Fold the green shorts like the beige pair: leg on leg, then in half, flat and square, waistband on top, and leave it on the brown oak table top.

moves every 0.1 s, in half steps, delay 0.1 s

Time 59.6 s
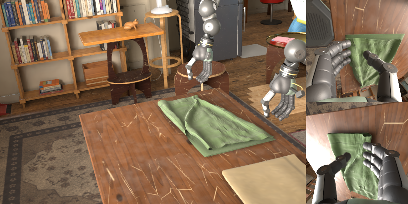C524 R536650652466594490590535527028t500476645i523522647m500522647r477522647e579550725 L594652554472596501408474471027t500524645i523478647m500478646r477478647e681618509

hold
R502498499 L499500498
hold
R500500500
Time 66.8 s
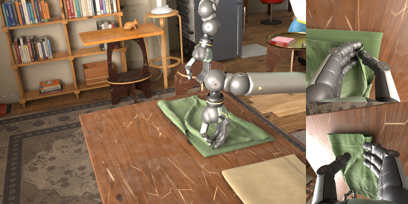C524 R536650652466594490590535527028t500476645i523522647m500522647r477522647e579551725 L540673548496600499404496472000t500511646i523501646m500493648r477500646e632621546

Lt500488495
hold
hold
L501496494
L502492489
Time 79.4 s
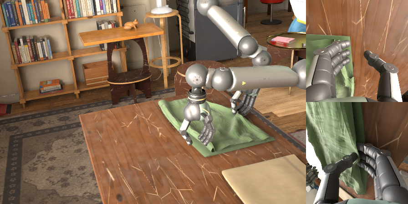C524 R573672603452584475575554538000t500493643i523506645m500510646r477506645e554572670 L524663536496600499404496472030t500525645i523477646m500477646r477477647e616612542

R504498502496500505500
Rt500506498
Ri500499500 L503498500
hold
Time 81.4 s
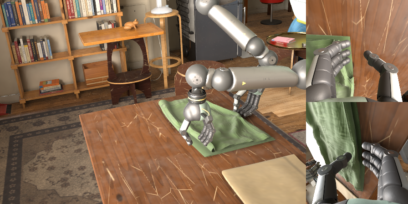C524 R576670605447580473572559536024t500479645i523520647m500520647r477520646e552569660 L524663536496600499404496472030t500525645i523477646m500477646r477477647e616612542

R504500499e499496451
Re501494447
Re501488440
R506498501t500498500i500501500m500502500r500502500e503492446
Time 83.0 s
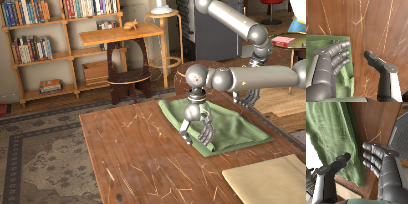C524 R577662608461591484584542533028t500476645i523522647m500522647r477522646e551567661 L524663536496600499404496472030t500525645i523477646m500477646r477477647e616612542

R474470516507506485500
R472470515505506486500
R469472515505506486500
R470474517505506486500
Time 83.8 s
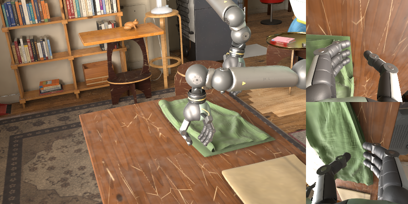C524 R565651615479598493593522528028t500476645i523522647m500522647r477522646e550551679 L524663536496600499404496472030t500525645i523477646m500477646r477477647e616612542

hold
hold
hold
L506498501
R502498499 L515498507
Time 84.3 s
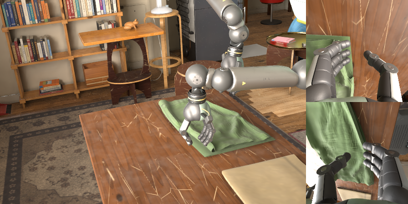C524 R565651616479598494594522528028t500476645i523522647m500522647r477522646e550551680 L524663536496600499404496472030t500525645i523477646m500477646r477477647e616612542

L528498515
L537498520
L541500522
L542502524
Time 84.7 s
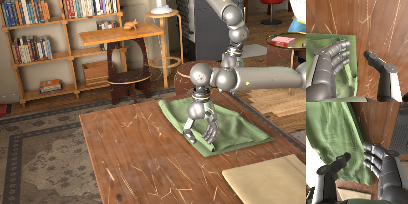C524 R565651616479598494594522528028t500476645i523522647m500522647r477522646e550551680 L529663539496600499404496472030t500525645i523477646m500477646r477477647e620615544

L542506524
L540510521
L536512519
L532514517
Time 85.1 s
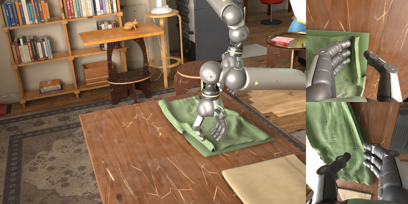C524 R565651616479598494593522528028t500476645i523522647m500522647r477522646e550551680 L537665544496600499404496472030t500525645i523477646m500477646r477477647e629619546

L526518516
L521518512
L516518508
L512518506
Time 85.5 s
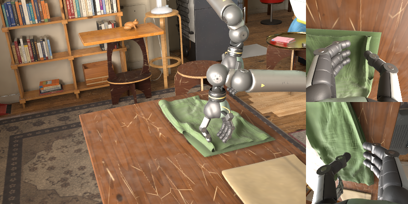C524 R565651616479598494593522528028t500476645i523522647m500522647r477522646e550551680 L543668547496600499404496472030t500525645i523477646m500477646r477477647e634621547

L508516504
L502510499
L494504495
L487500492
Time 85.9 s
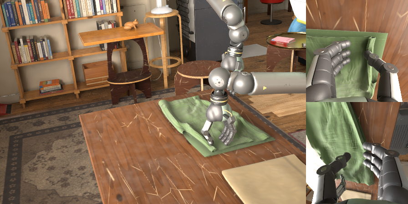C524 R565651616479598494593522528028t500476645i523522647m500522647r477522646e550551680 L544672548496600499404496472030t500525645i523477646m500477646r477477647e636622547

L483500493
L478500494
L474498491
L471498491
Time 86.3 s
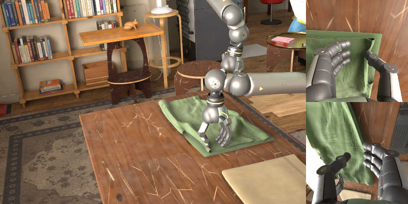C524 R565651616479598494593522528028t500476645i523522647m500522647r477522646e550551680 L540672547496600499404496472029t500524645i523477646m500477646r477477647e632620546

L471498491
L473498490
L473496490
L473496490
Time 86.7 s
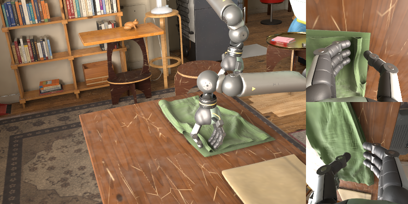C524 R565651616479598494593522528028t500476645i523522647m500522647r477522646e550551680 L533673545496600499404496472029t500524645i523477646m500477646r477477647e625617545

L473496490
L474494491
L475490493
L477484492499500506500
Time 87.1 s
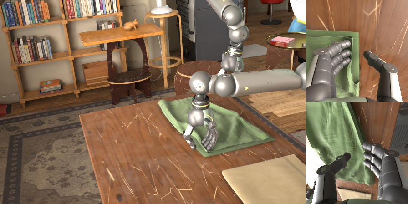C524 R565651616479598494593522528028t500476645i523522647m500522647r477522646e550551680 L527672543496600499404496472029t500524645i523477646m500477646r477477647e619614543

L480476492495500511500
L484472492495500514500
L485470493496500515500
L489472495498500514500
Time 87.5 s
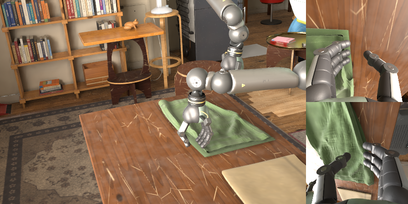C524 R565651616479598494593522528028t500476645i523522647m500522647r477522646e550551680 L522668541490599497405490472029t500524645i523477646m500477646r477477647e617613542

L493476497497500512500
L496484498
hold
hold
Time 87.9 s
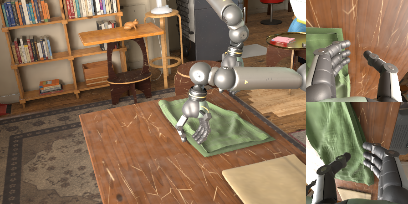C524 R565651616479598494593522528028t500476645i523522647m500522647r477522646e550551680 L519663541482598495406481473029t500524645i523477646m500477646r477477647e619614541

L503498500
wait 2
Le489492488
Le483488483
Le480486482
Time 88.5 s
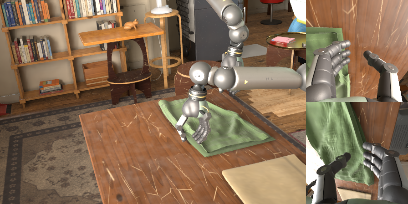C524 R565651616479598494593522528028t500476645i523522647m500522647r477522646e550551680 L519663541482598495406481473029t500524645i523477646m500477646r477477647e619614540

Le478484484
Le477482482
L503498498500500500500e476478478
L502498499e474476474
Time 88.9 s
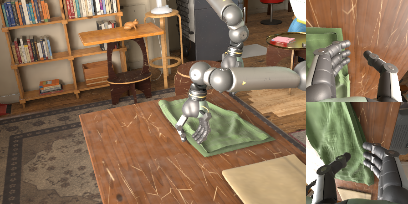C524 R565651616479598494593522528028t500476645i523522647m500522647r477522646e550551680 L519663541481598495406481473029t500524645i523477646m500477646r477477647e615611537

Le470474472
Le471472469
Le470468465
Le472464464
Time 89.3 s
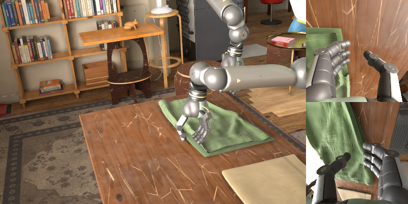C524 R565651616479598494593522528028t500476645i523522647m500522647r477522646e550551680 L519663541481598494406480473029t500524645i523477646m500477646r477477647e610606531

L503498498e474462460
Le475460459
Le476460460
Le476458463
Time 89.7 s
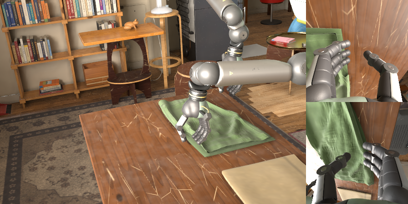C524 R565651616479598494593522528028t500476645i523522647m500522647r477522646e550551680 L519663541481598494406480473029t500524645i523477646m500477646r477477647e605599523

Le472448454
L504496495e474448460
Le473444463
L501496494e475444469
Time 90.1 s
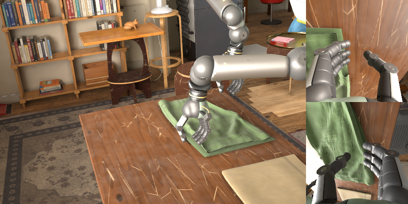C524 R565651616479598494593522528028t500476645i523522647m500522647r477522646e550551680 L519663541481598495406481473029t500524645i523477646m500477646r477477647e601591516

L502498499e478450479
Le479450481
Le482458488
hold
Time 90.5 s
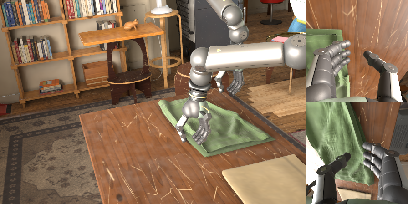C524 R565651616479598494593522528028t500476645i523522647m500522647r477522646e550551680 L519663541481598495406481473029t500524645i523477646m500477646r477477647e596580510

L503498498
hold
hold
hold
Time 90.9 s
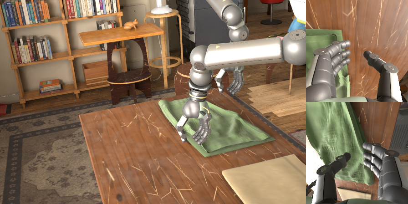C524 R565651616479598494593522528028t500476645i523522647m500522647r477522646e550551680 L519663540482598495406481473029t500524645i523477646m500477646r477477647e595578509

B503499494
B510496481
L500498503 B519493465
B526490452
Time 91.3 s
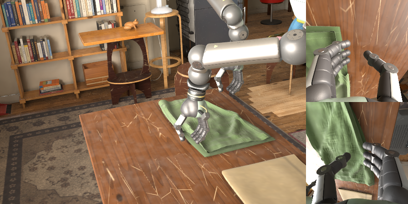C524 R564651618479598494594522526028t500476645i523522647m500522647r477522646e550551683 L517663544481598496405481475029t500524645i523477646m500477646r477477647e591578511

B531488440
B535486433
B536485432
B535485433
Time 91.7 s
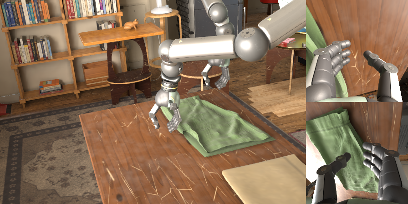C524 R552651637479598498597521509028t500476645i523522647m500522647r477522646e552551703 L493663573481598499402481491029t500524645i523477646m500477646r477477647e562578527

B530487440
B524490451
B518492464
B511493480
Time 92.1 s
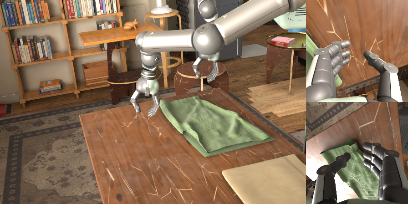C524 R547650658478598502597522492028t500476645i523522647m500522647r477522646e557551724 L477662605481598502402481509029t500524645i523477646m500477646r477477647e536577549

hold
hold
hold
hold
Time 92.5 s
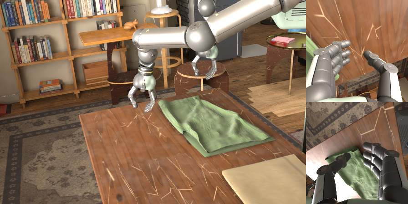C524 R546650664478598502597522488028t500476645i523522647m500522647r477522646e560551732 L474662614481598503403481513029t500524645i523477646m500477646r477477647e531577558

hold
hold
hold
hold
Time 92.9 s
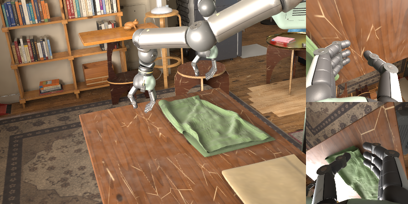C524 R546650663478598503597522489028t500476645i523522647m500522647r477522646e560551731 L474662612481598503403481512029t500524645i523477646m500477646r477477647e531577558

hold
Ri500501500 L500502503t500501500m500499500r500499500
R496504501499506498500t500499500i500502500m500501500r500501500 L507498507499506498500i500499500
R492506499498514497500t500498500r500502500 L517492513498514497500t500502500i500498500m500498500r500498500
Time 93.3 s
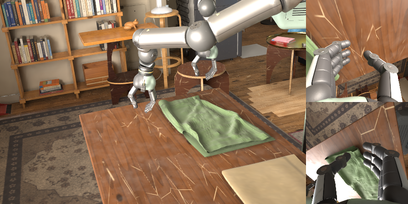C524 R546650663478598502597522489028t500476645i523522647m500522647r477522646e560551731 L475662613481598503403481512030t500525645i523477646m500477646r477477647e531577557

R490506497496518495500i500502500m500502500 L520486518496518495500
R489506495496520495500 L524486520495520496500t500502500i500498500m500498500r500498500e496488481
R489508495495522496500t500498500i500502500m500502500r500502500 L526486523495522496500t500502500m500498500e492478481
R488510494494526495500 L529484523495524494500t500502500i500498500r500498500e489474485
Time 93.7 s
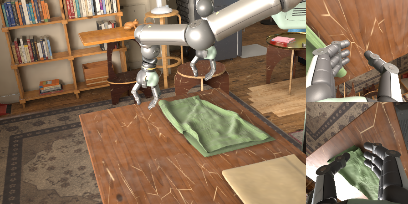C524 R544651662481598503595519476031t500475645i523524647m500524647r477524647e559551729 L480659615483599503405483525033t500526645i523475647m500475646r477475647e530575558

R488510494495526494500t500497500i500502500m500502500r500503500 L528486525495526494500t500502500m500498500e489472488
R485510493495528494500t500499500i500501500r500501500 L530488528495528494500t500502500i500498500r500498500e489470491
R487510492493530493500t500497500i500503500m500503500r500502500 L528492529495530494500t500502500i500498500m500498500r500498500e489470498
R485512493493530493500t500499500i500501500m500501500 L525494529495530494500t500502500e490470500
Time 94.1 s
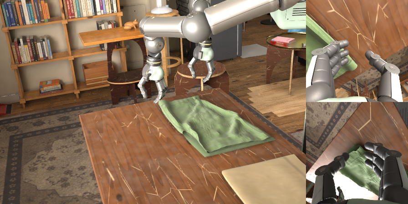C524 R542652660486599503589514457035t500473645i523526647m500526647r477526647e557553727 L487655620488599502411488543037t500528645i523473647m500473646r477473647e527569560

R485512493494530492500t500497500i500503500m500503500r500503500 L525496531494532492500t500502500i500498500m500498500r500498500e492470506
R484514492495530494500t500499500i500501500m500501500r500501500 L523500532494532492500e492472513
R484514492494532495500t500497500i500503500m500503500r500503500 L521502532493530493500t500502500i500498500m500498500r500498500e495472514
R483516493493532493500t500499500i500501500m500501500r500501500 L518506532494530495500e494472516
